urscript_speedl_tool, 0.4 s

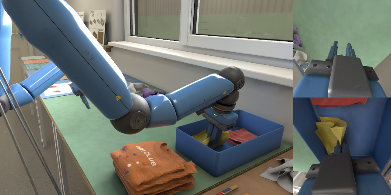R 220 381 694, -10 98 18, 53 21 -82, 6. L -248 363 991, 29 94 18, -79 34 -50, 30. Base. Camera 1209, 0 32 95, 100 0 0

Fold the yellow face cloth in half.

speedl(in_tool([0.003, 0.050, 0.011, -0.05, -0.02, 0.00]), a=5) # right
rq_move(244) # right
speedl(in_tool([0.000, 0.000, 0.000, 0.00, 0.00, 0.00]), a=5) # left
rq_move(174) # left
set_base([0.000, 0.000, 0.000])
